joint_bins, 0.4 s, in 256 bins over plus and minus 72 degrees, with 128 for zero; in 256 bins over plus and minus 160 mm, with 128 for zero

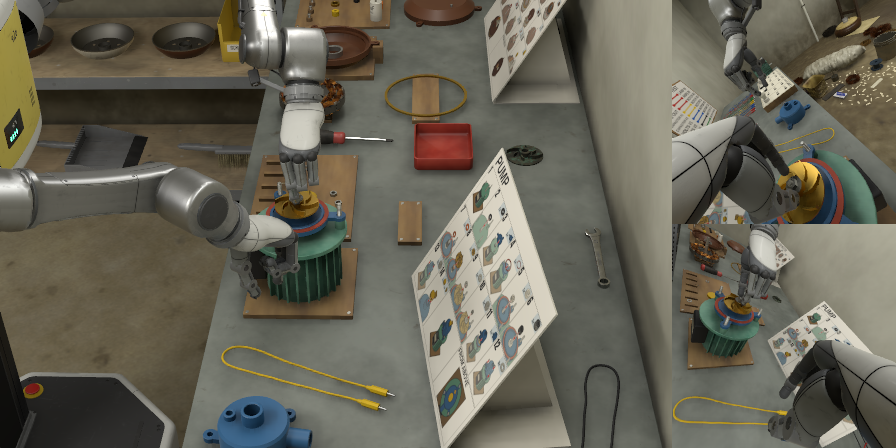R joints 94 91 -105 125 92 -30 7, 577 -327 225, 0 0 -100, 72 70 0, 13, tips 15 30 134, 16 71 135, 7 47 81, -11 43 72. L joints 97 42 -96 105 111 -31 -19, 595 -49 196, 0 -4 -100, -2 100 -4, 11, tips 15 -32 134, 16 -70 135, 7 -47 79, -11 -44 70. Torso joints 723. Base. Camera 799 -1569 1246, -7 80 -59, 100 6 -4

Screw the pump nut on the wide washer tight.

128 128 128 128 128 128 128 32 128 128 128 128 128 128 128 128 128 128 128 128 130 128 125 129 126 130 133 25 129 125 128 129 129 128 128 128 129 128 128 128 128 128 128 128
